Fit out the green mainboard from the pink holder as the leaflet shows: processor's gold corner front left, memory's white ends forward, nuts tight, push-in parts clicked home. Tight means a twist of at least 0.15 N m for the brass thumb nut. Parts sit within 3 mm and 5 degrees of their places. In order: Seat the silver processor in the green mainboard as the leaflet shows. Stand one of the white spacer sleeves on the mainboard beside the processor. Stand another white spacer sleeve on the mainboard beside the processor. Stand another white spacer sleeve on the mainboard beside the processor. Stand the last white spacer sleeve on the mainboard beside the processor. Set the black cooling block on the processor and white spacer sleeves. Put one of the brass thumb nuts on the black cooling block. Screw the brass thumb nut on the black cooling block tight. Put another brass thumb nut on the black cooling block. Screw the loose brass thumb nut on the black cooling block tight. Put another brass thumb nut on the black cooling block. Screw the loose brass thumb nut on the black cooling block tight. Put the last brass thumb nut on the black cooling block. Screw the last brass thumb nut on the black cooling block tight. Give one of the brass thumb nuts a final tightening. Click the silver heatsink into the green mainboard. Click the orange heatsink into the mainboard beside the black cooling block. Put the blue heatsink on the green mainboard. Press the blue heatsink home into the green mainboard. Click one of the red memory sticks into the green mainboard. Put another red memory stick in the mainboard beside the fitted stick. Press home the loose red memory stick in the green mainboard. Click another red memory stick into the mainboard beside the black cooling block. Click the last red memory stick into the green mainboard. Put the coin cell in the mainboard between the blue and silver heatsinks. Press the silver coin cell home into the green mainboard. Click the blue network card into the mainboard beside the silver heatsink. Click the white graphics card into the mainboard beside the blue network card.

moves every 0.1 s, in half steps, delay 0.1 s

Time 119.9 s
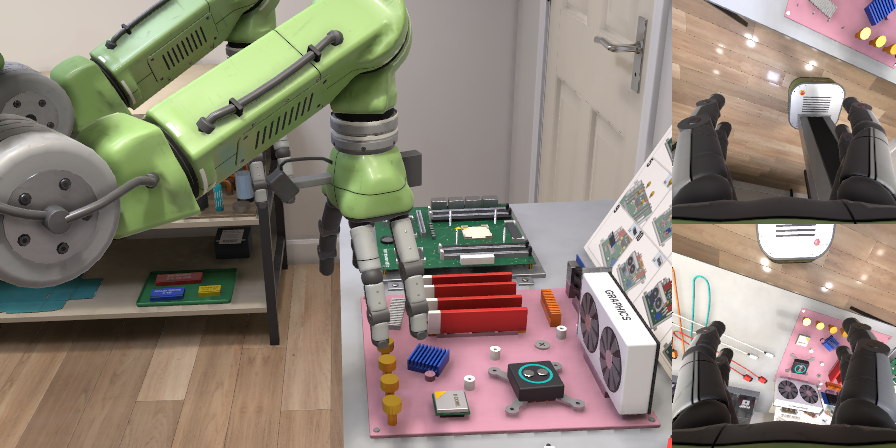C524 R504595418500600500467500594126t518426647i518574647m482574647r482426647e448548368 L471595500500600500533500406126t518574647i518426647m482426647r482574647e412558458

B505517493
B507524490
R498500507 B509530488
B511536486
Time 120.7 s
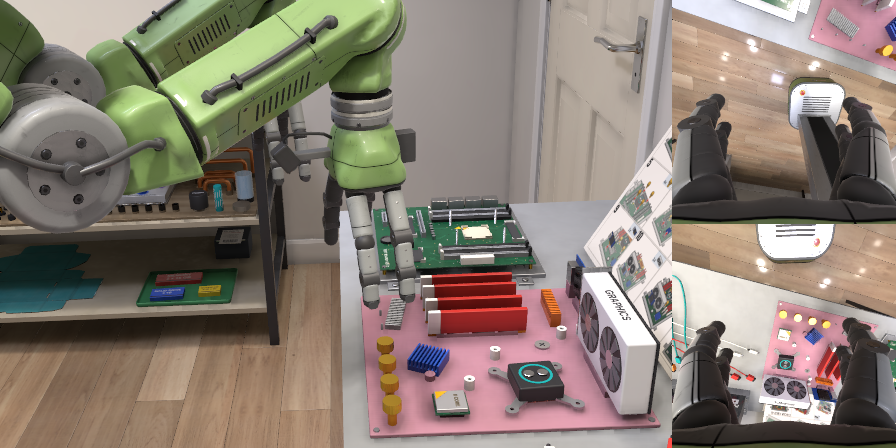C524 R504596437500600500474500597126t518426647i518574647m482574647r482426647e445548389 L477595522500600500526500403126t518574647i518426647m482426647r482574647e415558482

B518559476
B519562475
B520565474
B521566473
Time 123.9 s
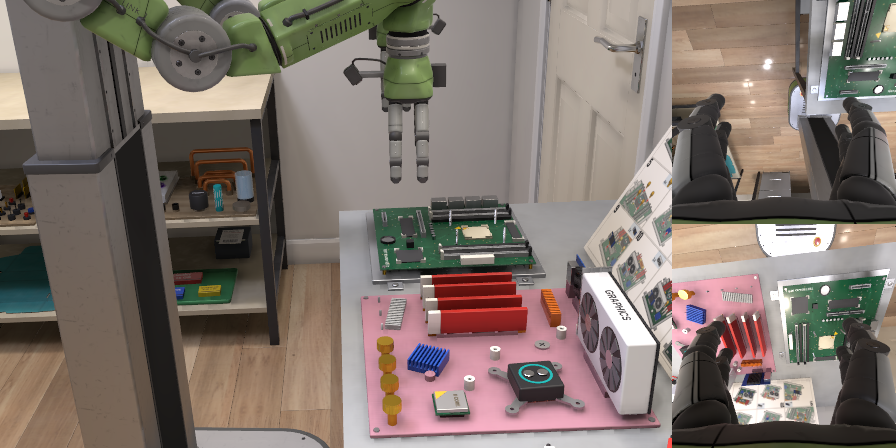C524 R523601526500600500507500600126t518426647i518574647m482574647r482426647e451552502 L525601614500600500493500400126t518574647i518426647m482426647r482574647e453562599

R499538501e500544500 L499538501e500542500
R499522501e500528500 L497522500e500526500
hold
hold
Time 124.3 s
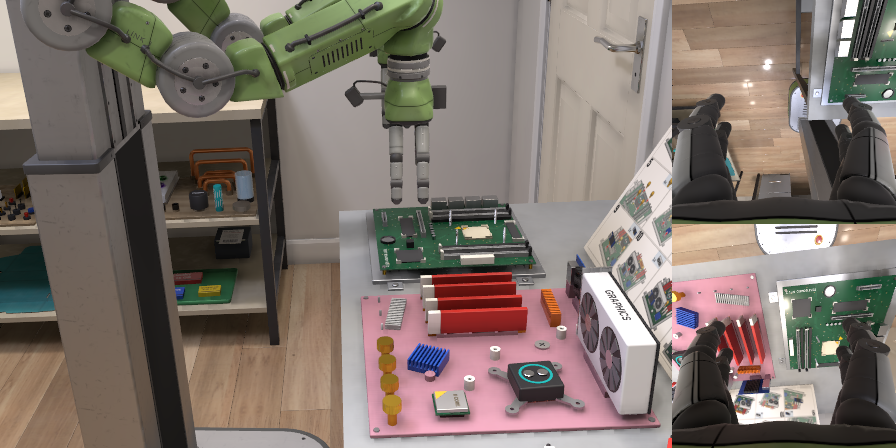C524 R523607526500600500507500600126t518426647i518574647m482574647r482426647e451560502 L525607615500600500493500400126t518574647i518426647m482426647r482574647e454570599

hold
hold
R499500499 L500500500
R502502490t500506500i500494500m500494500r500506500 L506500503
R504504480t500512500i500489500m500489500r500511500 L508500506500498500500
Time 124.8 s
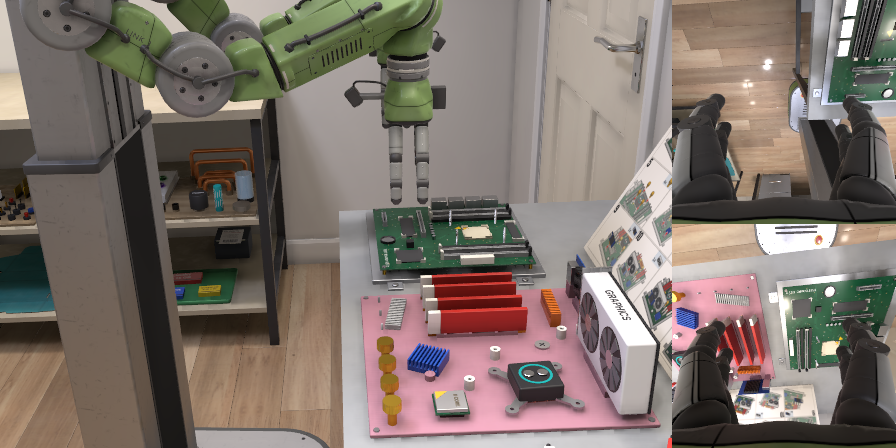C524 R523607526500600500507500600126t518426647i518574647m482574647r482426647e451560502 L525607615500600500493500400126t518574647i518426647m482426647r482574647e454570599

R509506465t500511500i500489500m500489500r500511500 L512498508
R512508454t500509499i500490499m500490499r500510499e500504497 L515498508500498500500e514490503
R515512443500498500500t500506500i500489500m500489500r500511500e501506499 L517498509e514488503
R518512434t500505500i500489500m500489500r500511500 L517500509500498500500
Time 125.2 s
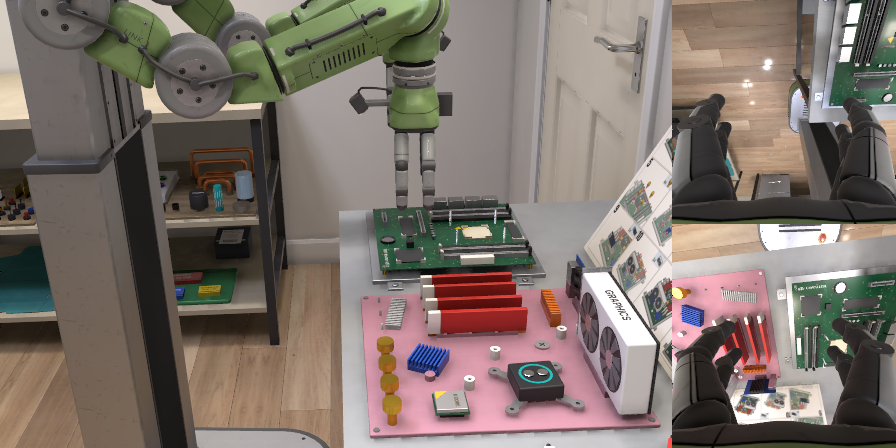C524 R525609519500600500507500600105t518439647i518560647m482560647r482440647e451561502 L527607616500600500494500400126t518574647i518426647m482426647r482574647e457569600

R517516430t500505500i500488500m500488500r500512500 L518500511
R517514427t500507500i500489500m500489500r500511500 L521498514501498499500
R516514428499498499500t500508500i500489500m500489500r500511500 L521498514501496499500
R513514428t500508500i500488500m500488500r500512500 L522498515
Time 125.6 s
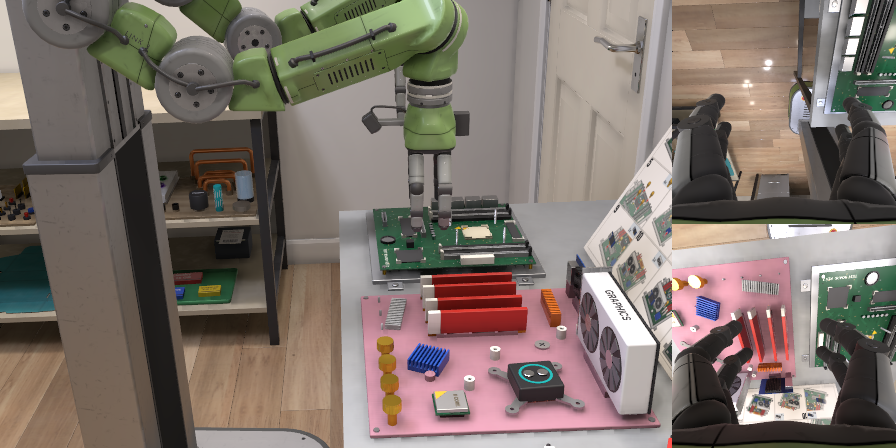C524 R529612505499600501506499600084t518447647i518546647m482546647r482454647e453562501 L532607618500600500495500400126t518574647i518426647m482426647r482574647e461568601

R512514427t500509500i500489500m500489500r500511500 L522498515500496500500
R512514427497498500500t500509500i500495500m500495500r500505500 L522498515
R509514427t500509500i500496500m500496500r500504500 L523498517
R507514425499498499500i500499500m500499500r500501500 L525500518500498497500
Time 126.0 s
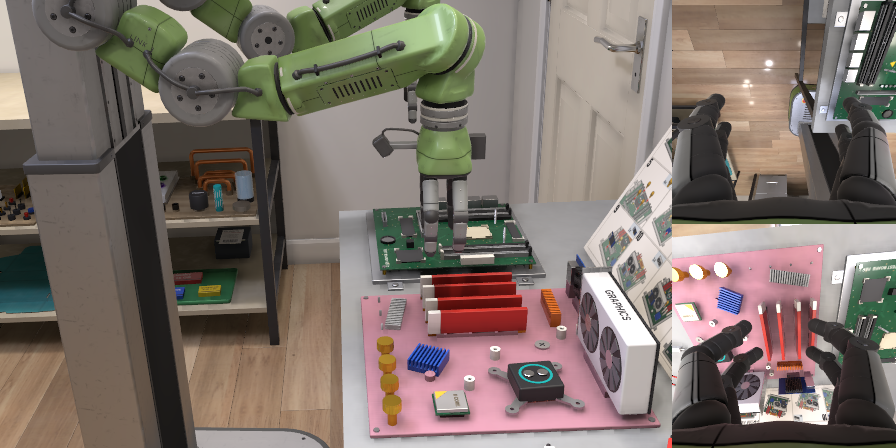C524 R532615488499600500504500600059t518460647i518534647m482534647r482466647e457562498 L537607622499600500498500400126t518574647i518426647m482426647r482574647e467567603

R505514428t500507499i500485497m500485497r500515497 L525500518500496497500
R502516428499498499500t500502500i500499500m500499500r500501500 L523498517500496500500
R498514426t500504499i500496499m500496499r500504499 L523498517500496500500
R495514426t500502500i500506501m500506501r500494501 L522498518
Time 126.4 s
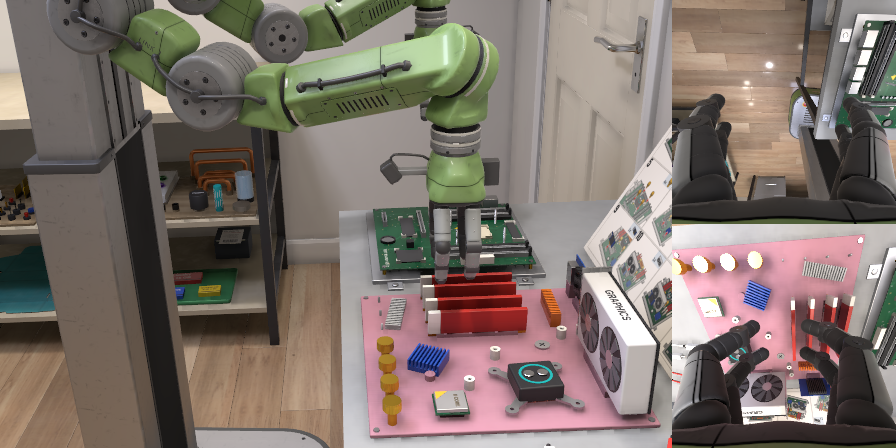C524 R533618475500600501503499600044t518466646i518526646m482526646r482474646e459563496 L542607625500600500500500400126t518574647i518426647m482426647r482574647e472567605

R490514427499498501500 L511498515501498499500
R488514427 L501498513501496499500
R485514427499498499500 L495500510
R483516428 L494498508
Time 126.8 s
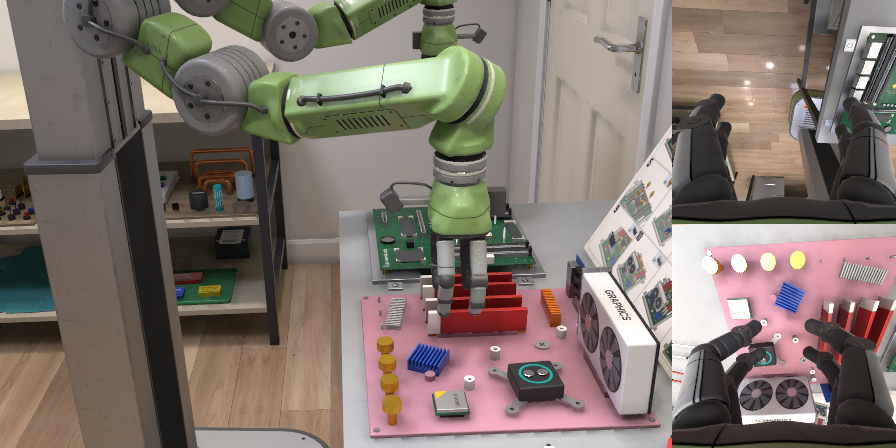C524 R532622460499600501502499600047t518468646i518531647m482531647r482469647e462563492 L545607628500600500502500400126t518574647i518426647m482426647r482574647e475566606

R484520436 L494498508500498500500
R487522441497498500500 L494498508500496500500
R489528453 L497500508
R492530464 L495500507500498500500
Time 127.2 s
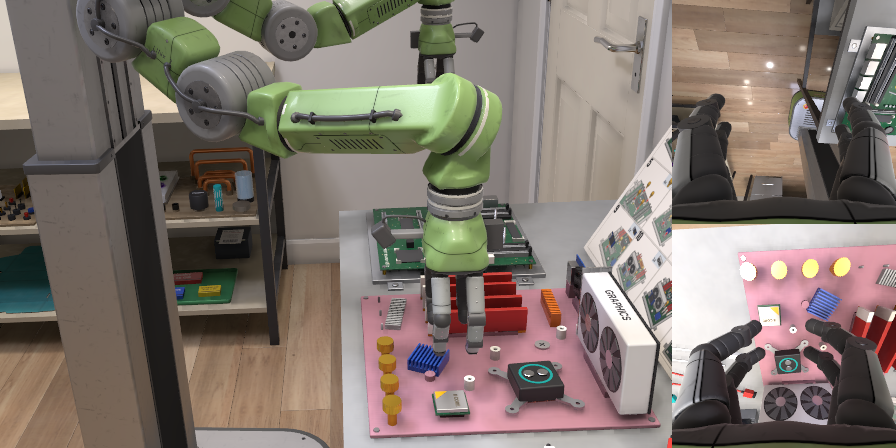C524 R529626446500600501501499600048t518468646i518532647m482532647r482468647e464564488 L545607630500600500504500400126t518574647i518426647m482426647r482574647e475566606

R494530479 L495500507500498500500
R496526490 L495498507
R496520498 L495498507500498500500
R497512500
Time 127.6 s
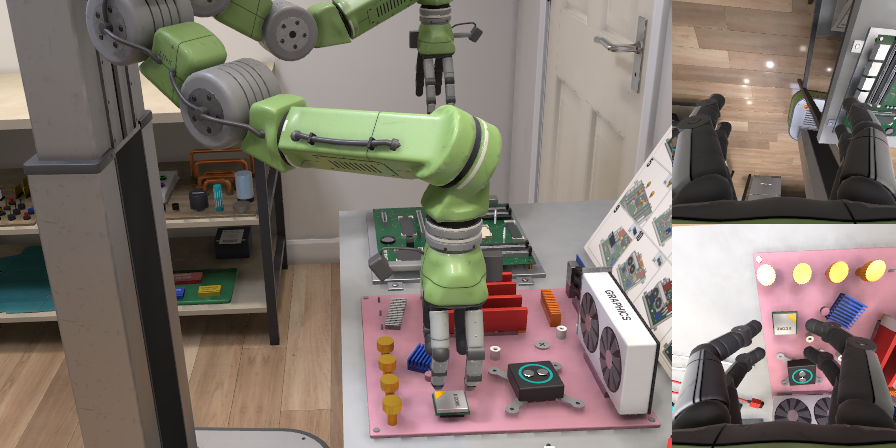C524 R528632441500600500500500600048t518468646i518532647m482532647r482468647e465566486 L544607632500600500506500400126t518574647i518426647m482426647r482574647e475566607

R499506501 L497500503
hold
hold
hold
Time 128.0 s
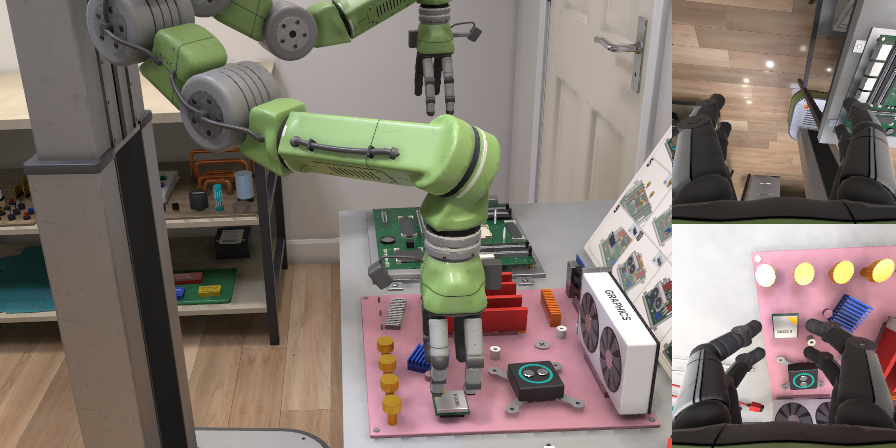C524 R528634441500600500500500600048t518468646i518532647m482532647r482468647e465567486 L544607632500600500506500400126t518574647i518426647m482426647r482574647e475566607

hold
L497498500
R496498501 L496498501
hold
R497498500 L497498500
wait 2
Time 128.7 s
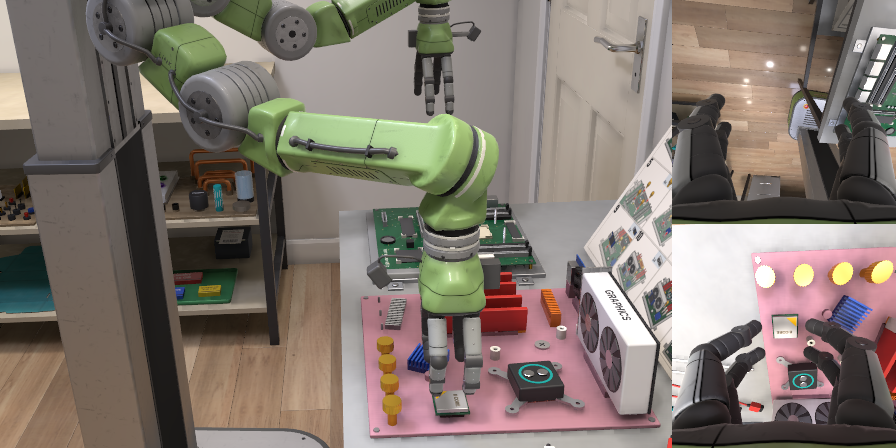C524 R527634441500600500500500600048t518468646i518532647m482532647r482468647e465567486 L544607632500600500506500400126t518574647i518426647m482426647r482574647e474566607

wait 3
R500510503500498500500
R503524503
R503534503501498499500
R499536501
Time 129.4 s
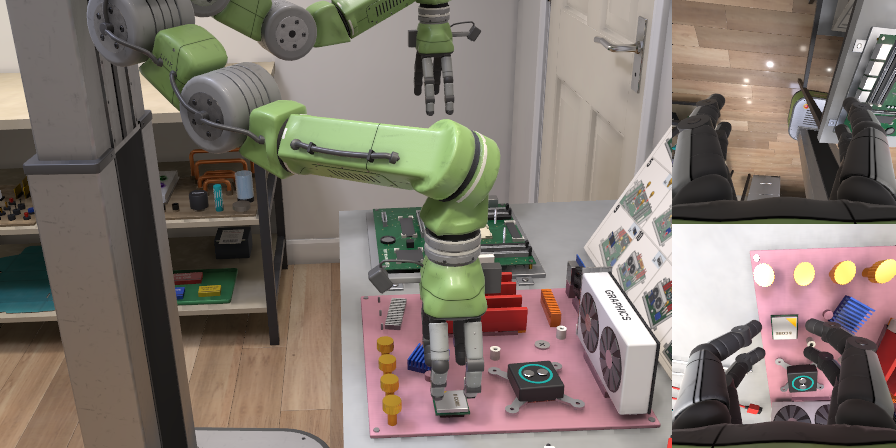C524 R528637441500600500499500600048t518468646i518532647m482532647r482468647e466568486 L544607632500600500506500400126t518574647i518426647m482426647r482574647e474566607

R497528500
R497520500500500500500
hold
R499502501
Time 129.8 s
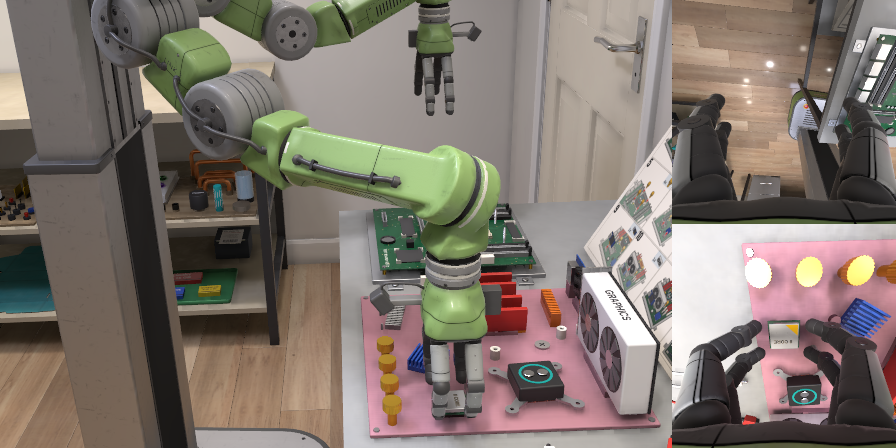C524 R528643441500600501499499600048t518468646i518532647m482532647r482468647e466569486 L544607632500600500506500400126t518574647i518426647m482426647r482574647e474566607

hold
hold
Rt500502500i500497500m500497500r500503500
Rt500504500i500495500m500495500r500505500
Rt500504500i500495500m500495500r500505500
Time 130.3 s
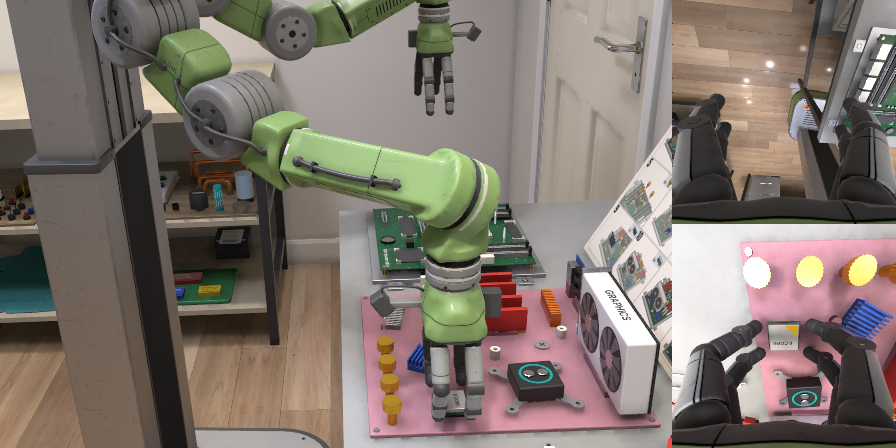C524 R528643441500600501499499600046t518469646i518531647m482531647r482469647e466569486 L544607632500600500506500400126t518574647i518426647m482426647r482574647e474566607

Rt500504500i500495500m500495500r500505500
Rt500504500i500495500m500495500r500505500
Rt500504500i500495500m500495500r500505500
Rt500504500i500495500m500495500r500505500
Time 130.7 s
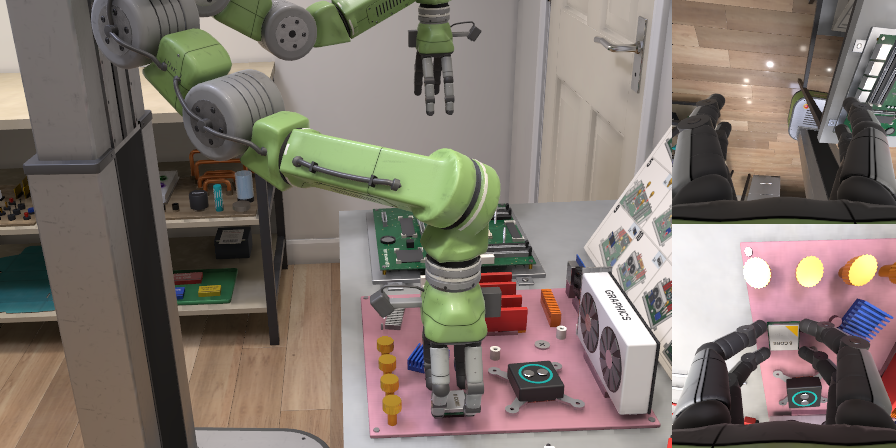C524 R528643441500600501499499600034t518475646i518524647m482524647r482476647e466569486 L544607632500600500506500400126t518574647i518426647m482426647r482574647e474566607

Rt500504500i500495500m500495500r500505500
Rt500504500i500500499m500500499r500500499
Rt500502500i500496499m500496499r500505499
Rt500504498i500491497m500491497r500509497
hold
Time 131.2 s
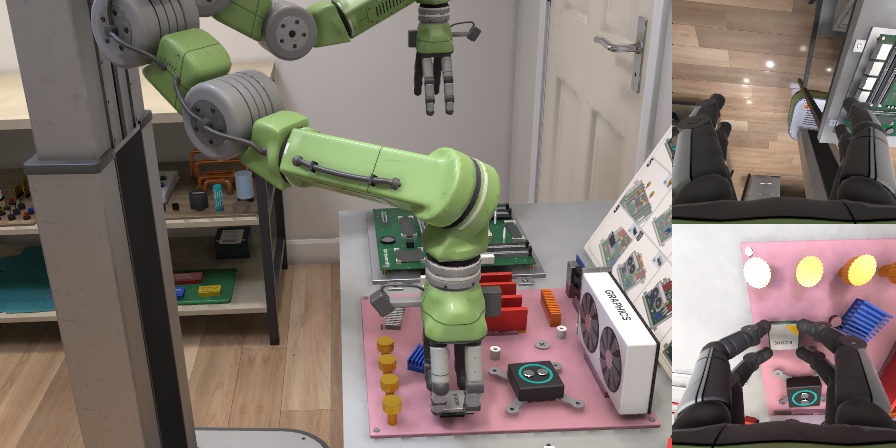C524 R528643441500600501499499600027t518479646i518522646m482522646r482478646e466569486 L544607632500600500506500400126t518574647i518426647m482426647r482574647e474566607

Rt500505499i500491498m500491498r500509498
Rt500504499i500491497m500491497r500510497
Rt500504499i500490497m500490497r500511497
Ri500489496m500488496r500513496
Rt500505498i500487495m500487495r500514495
R497500500t500506498i500486495m500486495r500516495
R497490500t500507497i500485494m500485494r500517494
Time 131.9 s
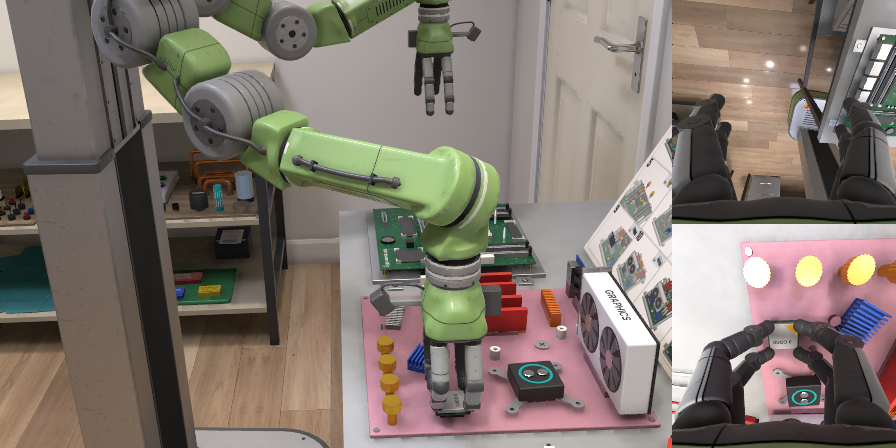C524 R528642441500600500499500600020t518482645i518518646m482519646r482480646e466569486 L544607632500600500506500400126t518574647i518426647m482426647r482574647e474566607

R499480499
R499482499i500485495r500517494
hold
R499498501
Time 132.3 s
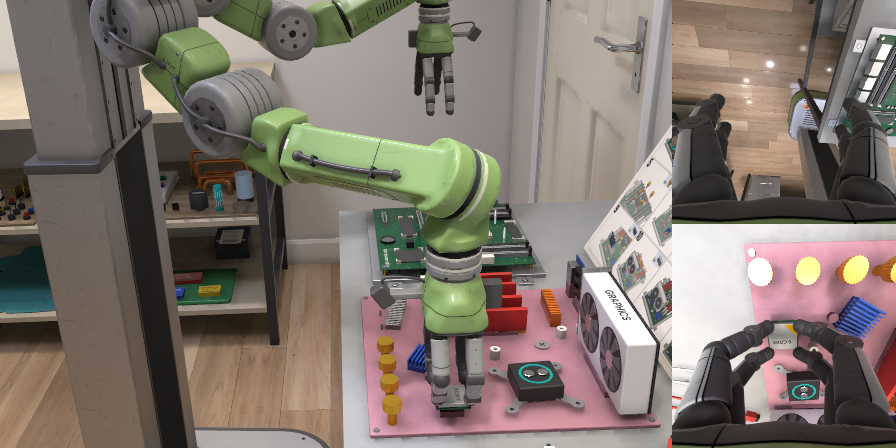C524 R528640441500600501499499600020t518482645i518518646m482518646r482480646e466569486 L544607632500600500506500400126t518574647i518426647m482426647r482574647e474566607

hold
R499496501
R498482507
R502466517
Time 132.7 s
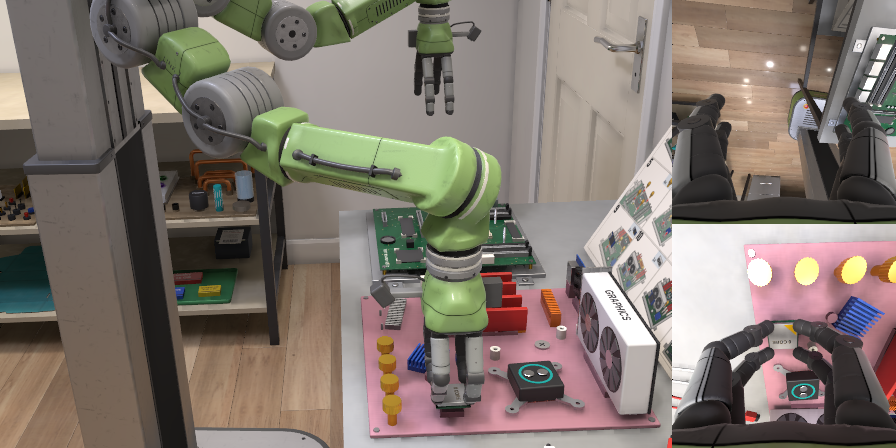C524 R528639441500600501499499600020t518482645i518518646m482518646r482480646e465568486 L544607632500600500506500400126t518574647i518426647m482426647r482574647e474566607

R508460544
R513462570
R517472593
R521482603
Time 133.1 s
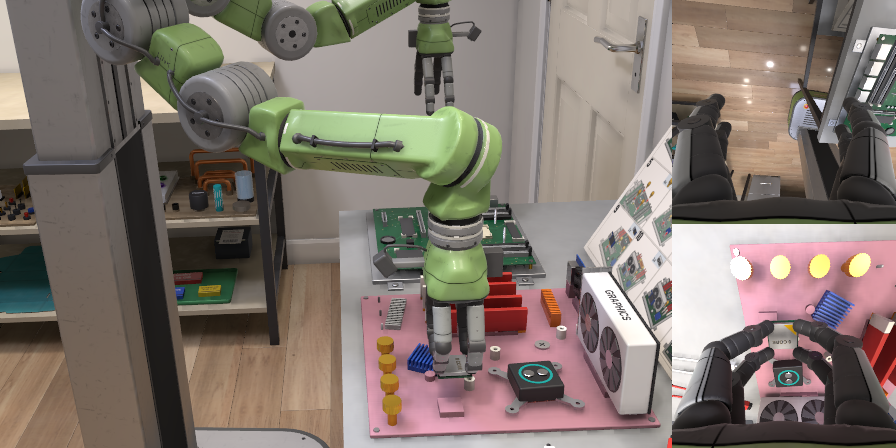C524 R530633449500600500499500600020t518482645i518518646m482518646r482480646e464567489 L544607632500600500506500400126t518574647i518426647m482426647r482574647e474566607

R522490610
R522494610501502501500
R521498608
R522498610
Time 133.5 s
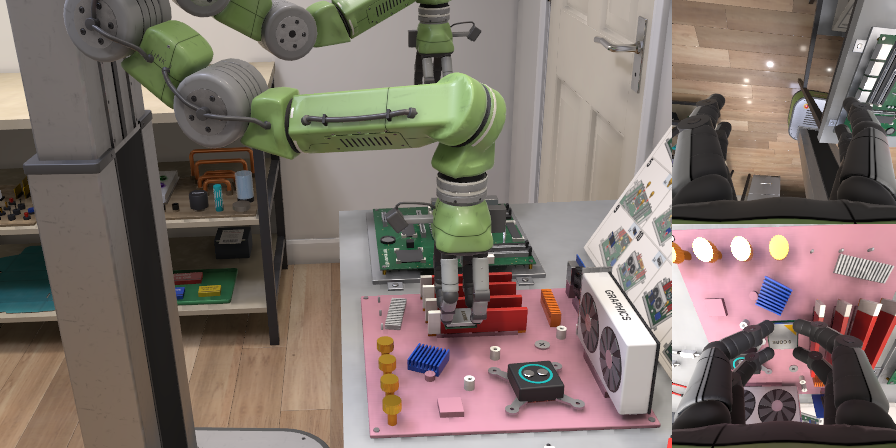C524 R535630471500600500500500600020t518482645i518518646m482518646r482480646e461568495 L544607632500600500506500400126t518574647i518426647m482426647r482574647e474566607

R524496609501500499500
R524496609e513498518
R522496610501502499500e518496519
R522496610t500504499i500492497e525496521
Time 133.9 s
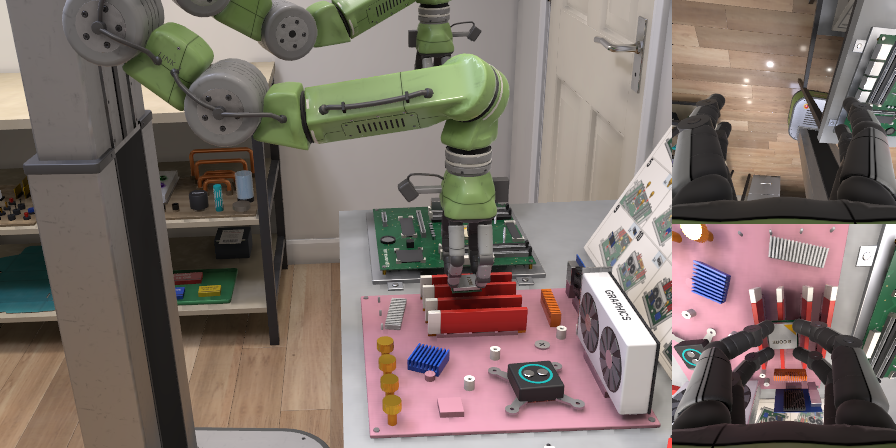C524 R540630494500600499500501600010t518486644i518512644m482518646r482480646e463569499 L544607632500600500506500400126t518574647i518426647m482426647r482574647e474566607

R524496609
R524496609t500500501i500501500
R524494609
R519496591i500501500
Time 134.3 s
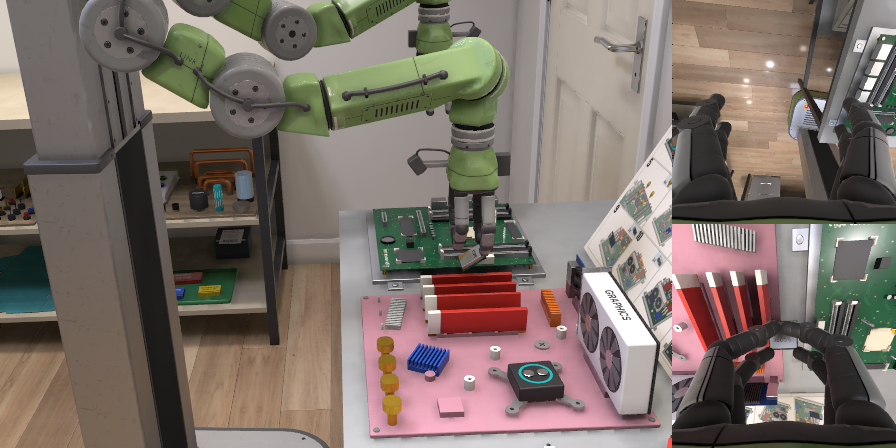C524 R545629517500600499501501600000t518489643i518504641m482518646r482480646e469568504 L544607632500600500506500400126t518574647i518426647m482426647r482574647e474566607

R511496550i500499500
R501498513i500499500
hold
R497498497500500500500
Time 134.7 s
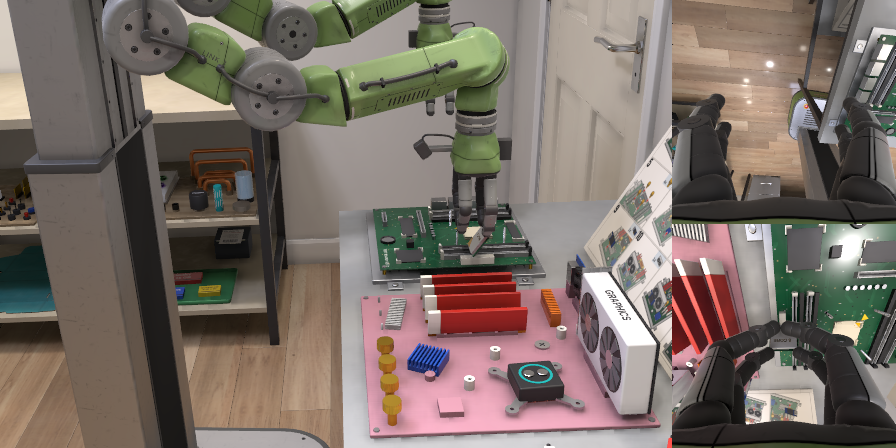C524 R548629529500600499501501600000t518489643i518505641m482518646r482480646e473567508 L544607632500600500506500400126t518574647i518426647m482426647r482574647e474566607

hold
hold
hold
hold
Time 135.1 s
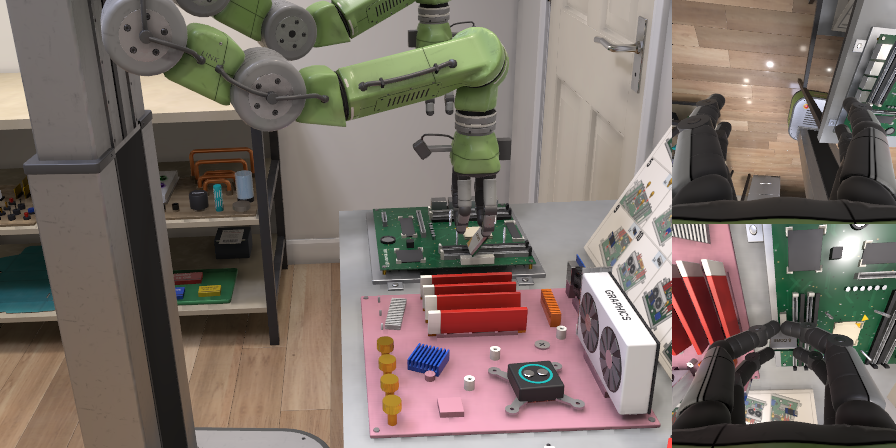C524 R547629529500600499501501600000t518489643i518504641m482518646r482480646e473567508 L544607632500600500506500400126t518574647i518426647m482426647r482574647e474566607

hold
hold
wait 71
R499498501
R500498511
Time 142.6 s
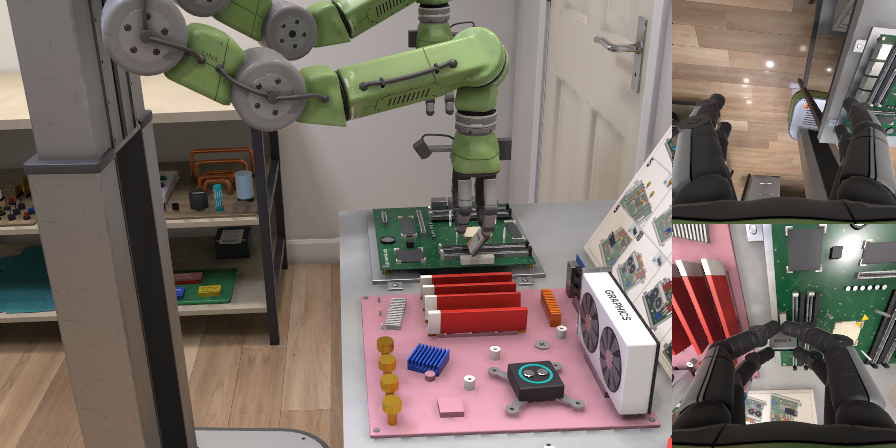C524 R548629529500600499501501600000t518489643i518504641m482518646r482480646e473567508 L544607632500600500506500400126t518574647i518426647m482426647r482574647e474566607

R500498521
R501500534
R504500543
R504498548501500499500
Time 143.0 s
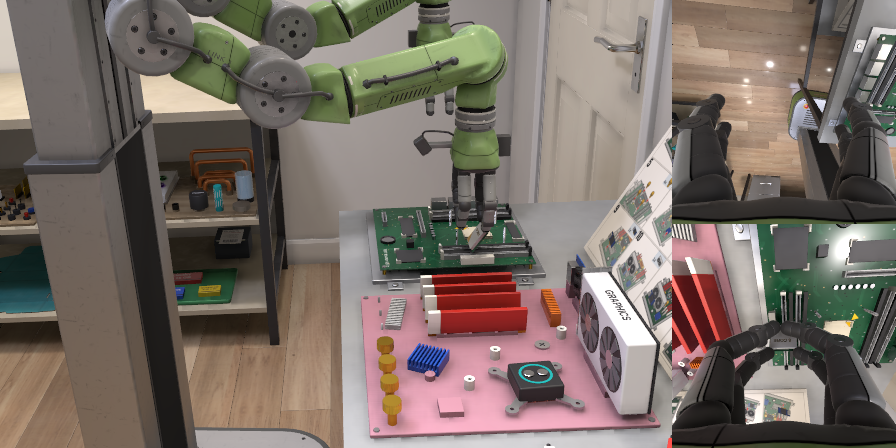C524 R548629534499600499501501600000t518489643i518504641m482518646r482480646e475567510 L544607632500600500506500400126t518574647i518426647m482426647r482574647e474566607

R505496550
R504498548
R504498548
R504500548503502500500
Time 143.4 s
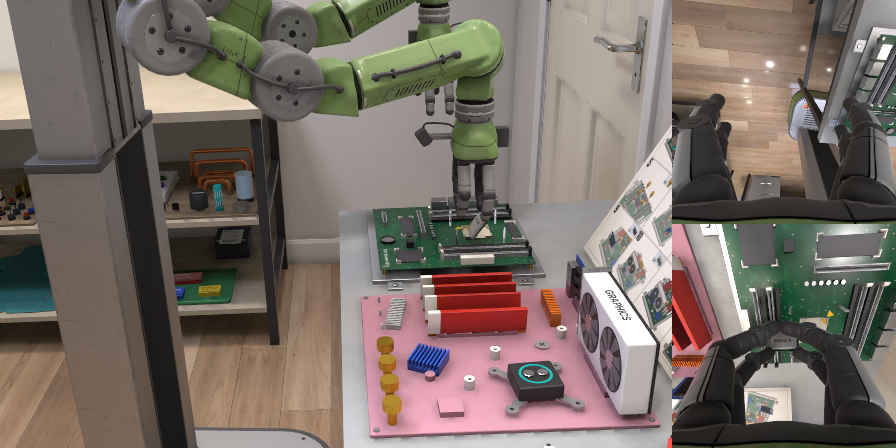C524 R550629545500600499501501600000t518489643i518504641m482518646r482480646e478566514 L544607632500600500506500400126t518574647i518426647m482426647r482574647e474566607

R502502544
R501506537
R500510527
R498510518
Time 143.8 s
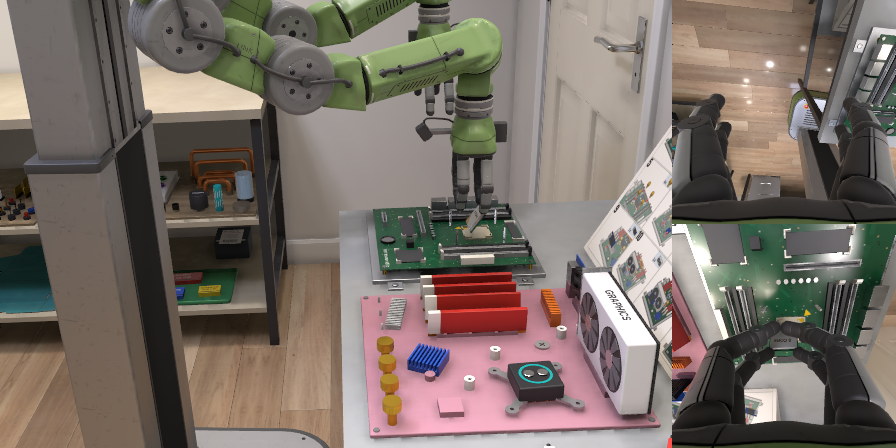C524 R551630554500600500502500600000t518489643i518504641m482518646r482480646e481566518 L544607632500600500506500400126t518574647i518426647m482426647r482574647e474566607

R498508510
R498504504
hold
hold
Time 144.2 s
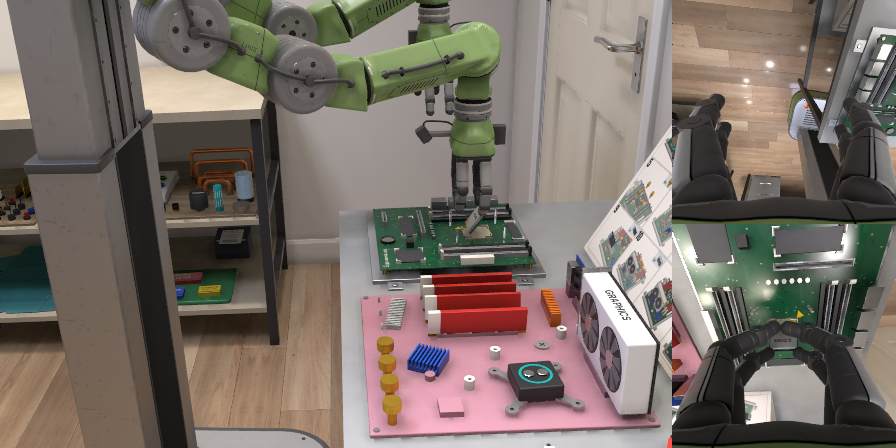C524 R551632556500600500502500600000t518489643i518504641m482518646r482480646e482566520 L544607632500600500506500400126t518574647i518426647m482426647r482574647e474566607

hold
hold
hold
R499498496
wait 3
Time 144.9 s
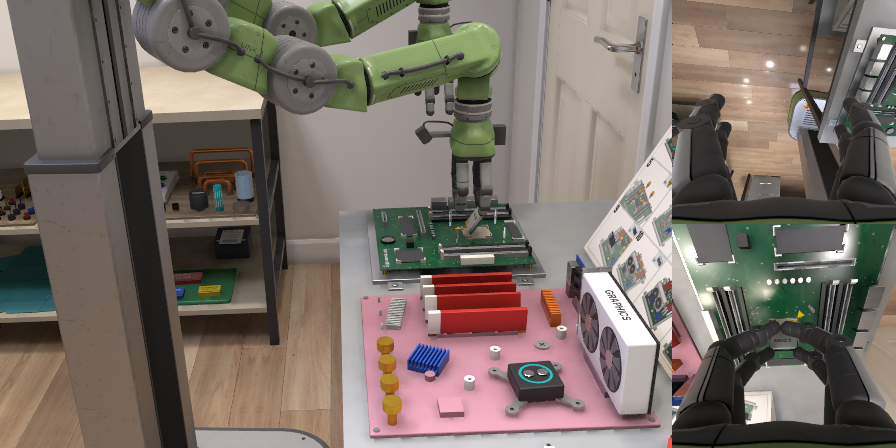C524 R551632556500600500502500600000t518489643i518504641m482518646r482480646e482566520 L544607632500600500506500400126t518574647i518426647m482426647r482574647e474566607

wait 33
R497504500
R497510500500498497500
R500512500
R503512500
R507512499
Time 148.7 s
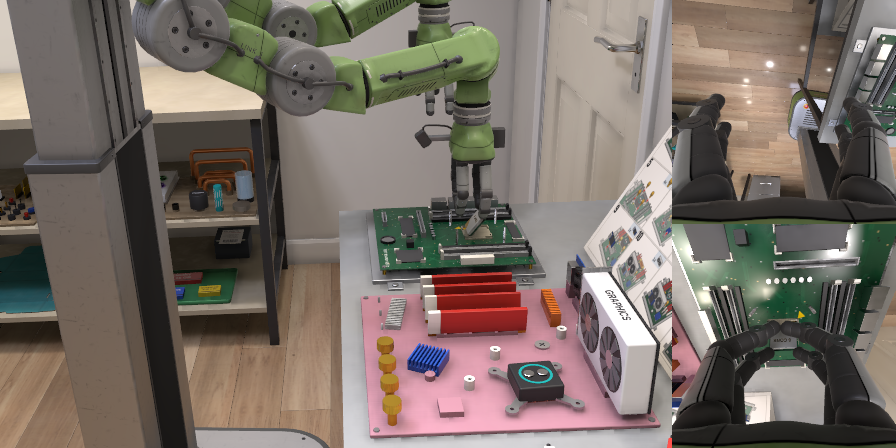C524 R551634556501600500501500600000t518489643i518504641m482518646r482480646e482566520 L544607632500600500506500400126t518574647i518426647m482426647r482574647e474566607

R507510499
R507510499500500500500
R506512497
R504512499
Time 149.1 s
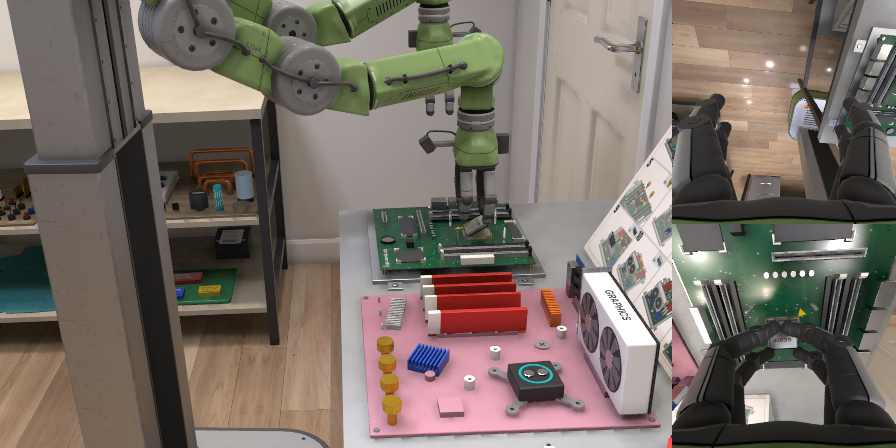C524 R553637556500600500501500600000t518489643i518504641m482514644r482484645e484566520 L544607632500600500506500400126t518574647i518426647m482426647r482574647e474566607

R503512497t500504499i500496499m500491498r500510497
R500512497t500505499
R500512497t500497503i500506505m500506505r500495505
Rt500498503i500505505m500504504r500497504
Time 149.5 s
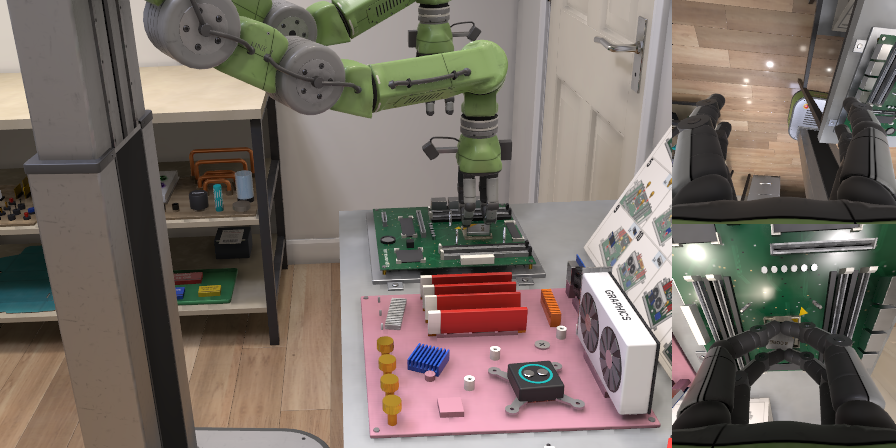C524 R554639556500600500501500600000t518491643i518504641m482506642r482494642e485566521 L544607632500600500506500400126t518574647i518426647m482426647r482574647e474566607

Rt500500502i500503504m500502503r500498503
Rt500502501i500498501m500499502r500501502
Rt500504501i500496501m500498502r500502502
R497504497t500496500i500506500m500506501r500493501
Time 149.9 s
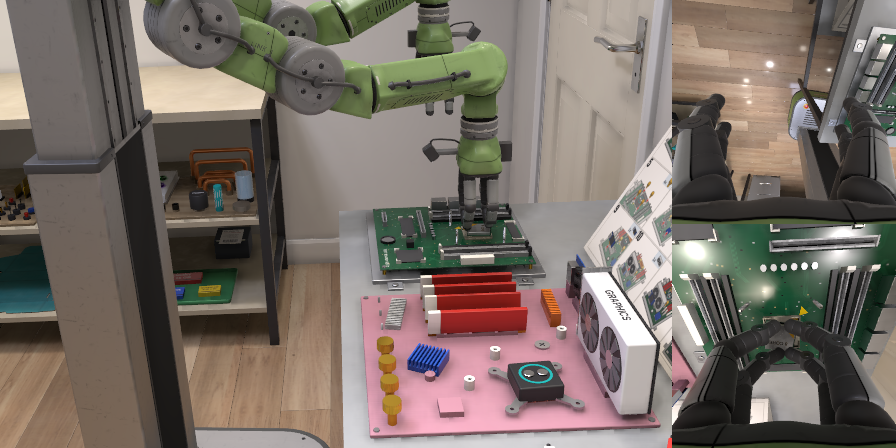C524 R554639556501600500501500600001t518490646i518507646m482508646r482493646e485566521 L544607632500600500506500400126t518574647i518426647m482426647r482574647e474566607

R497498497t500488500i500513500m500514500r500485500
R497488497t500480500i500520500m500522500r500477500
R497478497t500481500i500519500m500527499r500472499
R496474498i500514500m500515500r500484500
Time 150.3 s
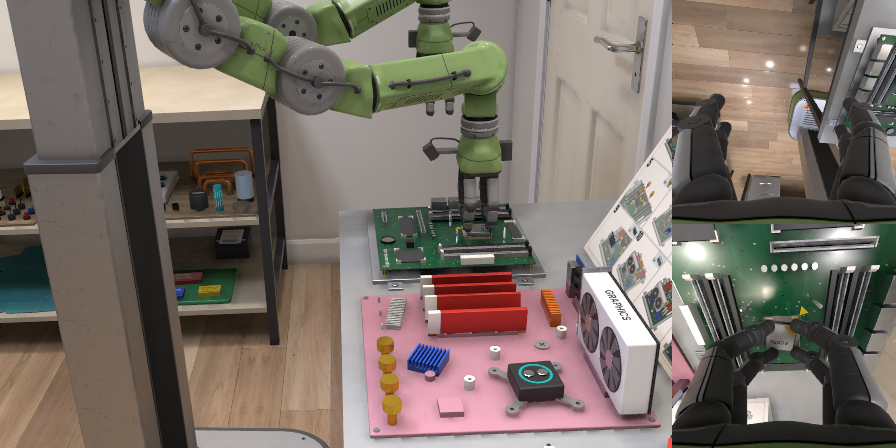C524 R554638556501600500501500600023t518479647i518518647m482519646r482481646e485566521 L544607632500600500506500400126t518574647i518426647m482426647r482574647e474566607

R496476498t500496500m500505500r500495500
R497480500m500499501
R499488499r500502501
hold
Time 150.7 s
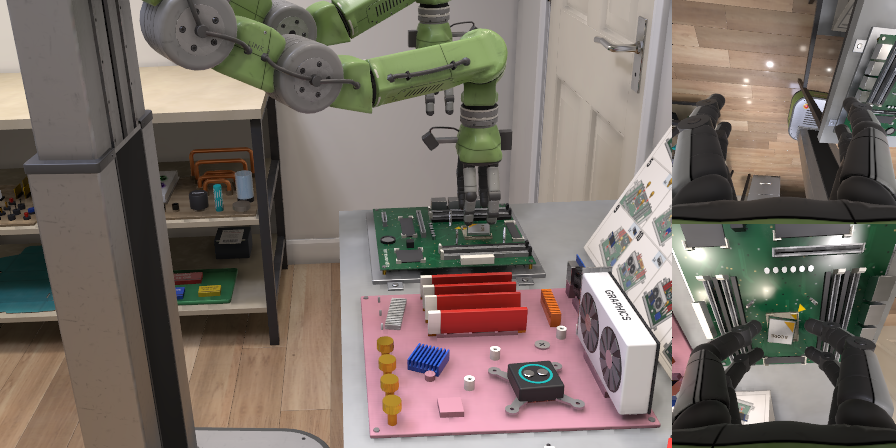C524 R554634556501600500501500600047t518468647i518531647m482533646r482467646e485566520 L544607632500600500506500400126t518574647i518426647m482426647r482574647e474566607

hold
hold
hold
hold
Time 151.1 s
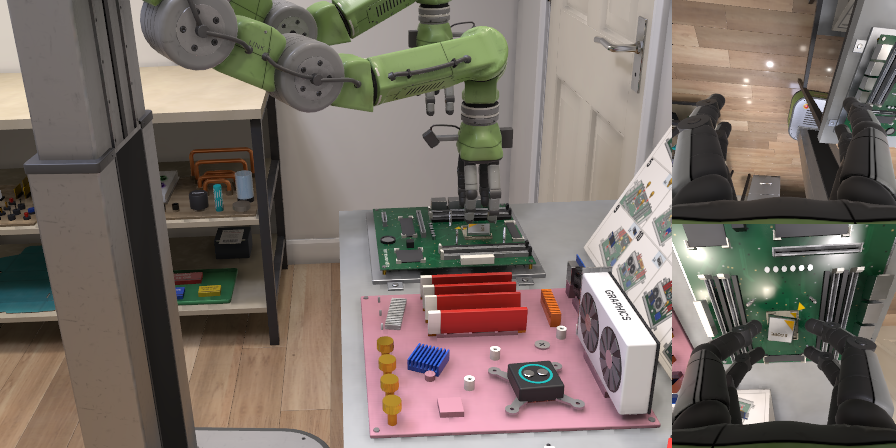C524 R554633556501600500501500600048t518468647i518532647m482532647r482468647e485565520 L544607632500600500506500400126t518574647i518426647m482426647r482574647e474566607

hold
R499504496499512499500t500502500i500498500m500498500r500503500
R500512494499524496500t500506499i500492498m500492498r500508498
R500520494499526496500t500501500i500498500m500498500r500502500
R500524494499518496500t500500501
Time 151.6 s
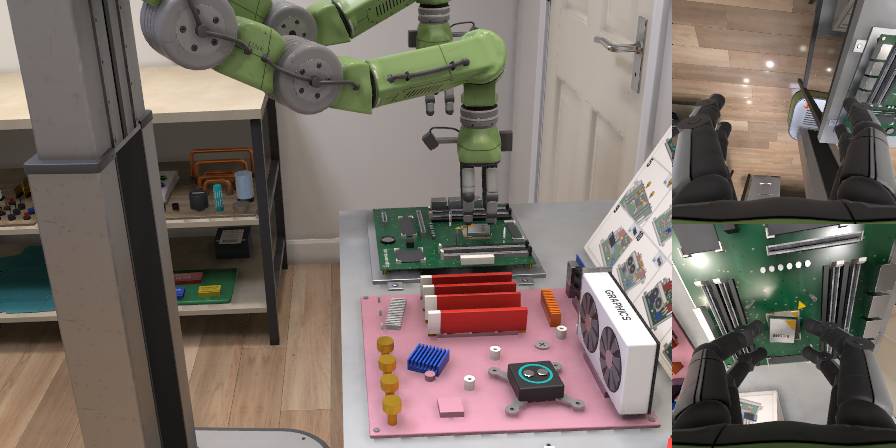C524 R554635555502600499512500599040t518472646i518527646m482528646r482472646e484566520 L544607632500600500506500400126t518574647i518426647m482426647r482574647e474566607

R499522496499510499500t500499501m500502501
R497518497
R499510499
hold
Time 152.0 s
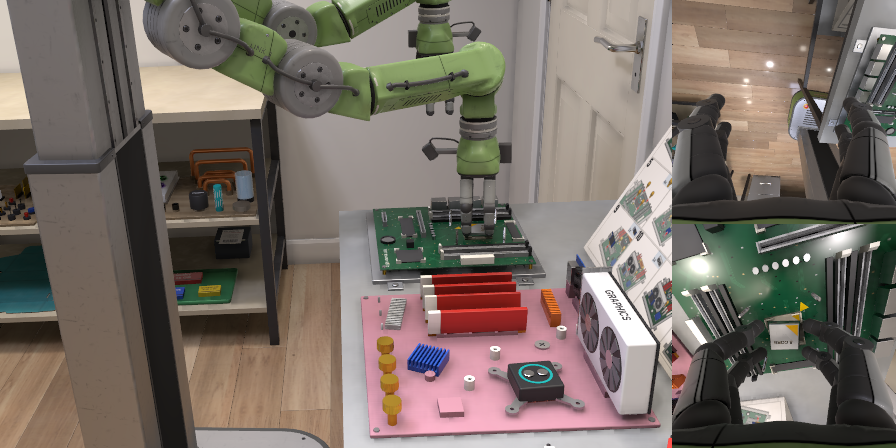C524 R554640555503600498518501598042t518471647i518529647m482530647r482470647e484567521 L544607632500600500506500400126t518574647i518426647m482426647r482574647e474566607

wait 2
Rt500506500i500495500m500495500r500505500
hold
Rt500506500i500495500m500495500r500505500
Rt500506500i500495500m500495500r500505500
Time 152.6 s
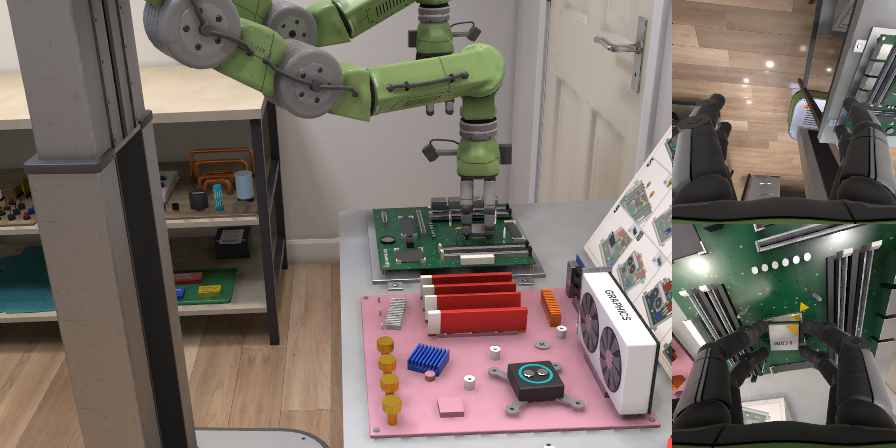C524 R554640555503600498518501598033t518476647i518525647m482526647r482474647e484568521 L544607632500600500506500400126t518574647i518426647m482426647r482574647e474566607

Rt500506500i500495500m500495500r500505500
Rt500501499i500495500m500495500r500505500
Ri500495500m500500499r500506500
Ri500495500m500501500r500500499
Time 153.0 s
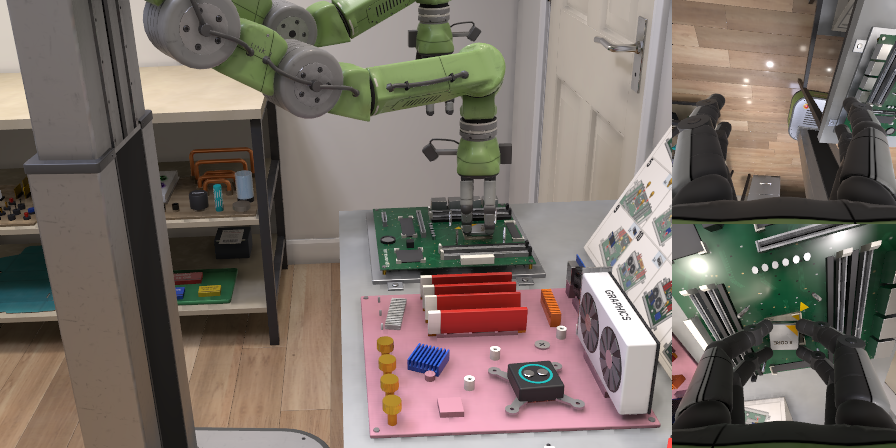C524 R554640555503600498518501598024t518480647i518521647m482522647r482478647e484567521 L544607632500600500506500400126t518574647i518426647m482426647r482574647e474566607

Ri500495500
Rt500502500i500496499m500497500r500505499
Rt500506498i500490496m500490497r500512497
Rt500510497i500484494m500484495r500518495
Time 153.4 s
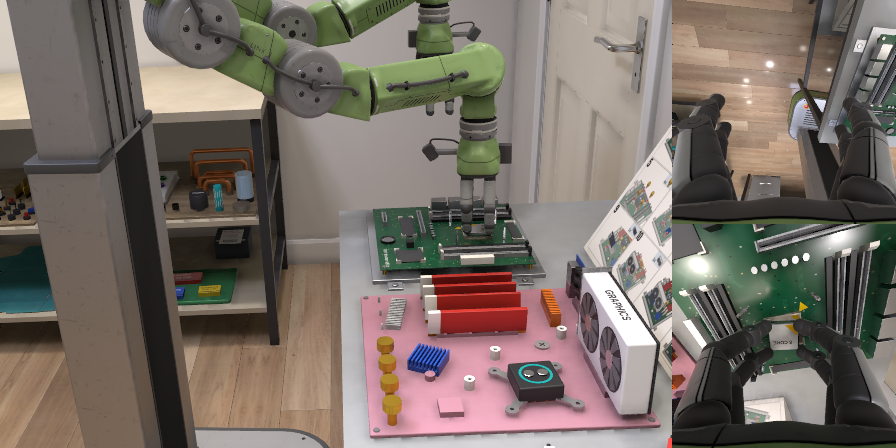C524 R554640555503600498518501598023t518480646i518518647m482522647r482479646e484567521 L544607632500600500506500400126t518574647i518426647m482426647r482574647e474566607

Rt500509497i500483493m500485495r500518494
Rm500486495
hold
Rr500519493
